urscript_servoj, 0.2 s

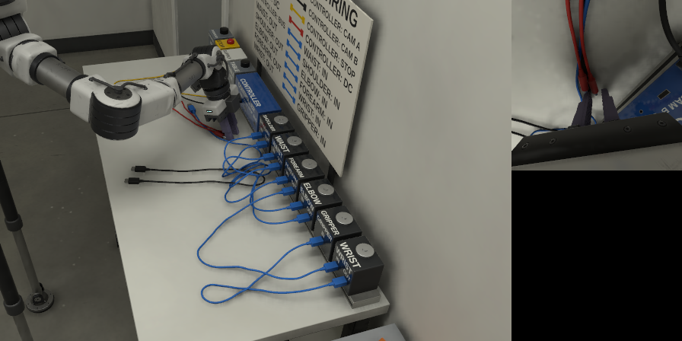R joints 61 85 -100 111 63 -80 100, 754 -72 816, 27 -15 -95, 71 70 9, 19. Torso joints 636. Base. Camera 382 -1231 1696, 28 72 -64, 95 -32 6
servoj([1.0634, 1.4790, -1.7408, 1.9439, 1.1082, -1.3992, 1.7524])
rq_move(212)
set_torso([0.636])
set_base([0.000, 0.000, 0.0000])

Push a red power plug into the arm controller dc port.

servoj([1.0658, 1.4770, -1.7417, 1.9637, 1.0999, -1.4042, 1.7699])
set_base([0.000, 0.000, -0.0002])
